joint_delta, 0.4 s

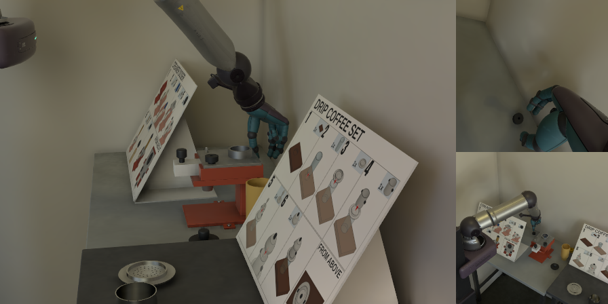R joints 18 81 30 70 -23 8 -33, 673 62 47, -3 -6 -100, 81 58 -6, 38, tips 15 20 124, 24 73 125, 7 73 125, -10 40 66, -21 39 59. Torso joints 857. Base. Camera 475 -1520 509, 7 96 -28, 100 -7 -1

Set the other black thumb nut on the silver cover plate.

R550598604430431527367499t500500500i500501500m500500500r500500500l500500500 B500500500
